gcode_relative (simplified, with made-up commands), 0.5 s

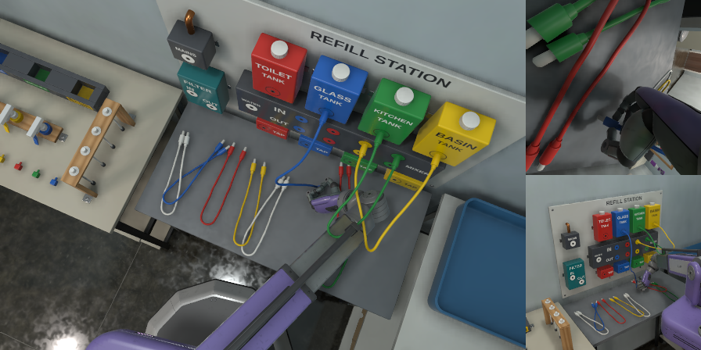R 631 -212 765, 72 46 -52, -70 48 -53, 1, tips 17 32 104, 19 59 104, 6 36 87, -9 31 78, -18 32 70. Base. Camera 308 -129 2017, 25 6 -97, 23 -97 -1

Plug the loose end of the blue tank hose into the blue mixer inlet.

G91 G1 X-6.2 Y-3.5 Z6.3 A0.4 B0.6 C0.5 S0.0
M100 (thumb) 4.2 27.9 -19.5
M100 (index) 6.9 -24.4 -21.5
M100 (middle) 0.1 -3.9 -8.2
M100 (ring) 0.3 -2.1 -6.0
M100 (little) 2.0 -2.3 -7.4
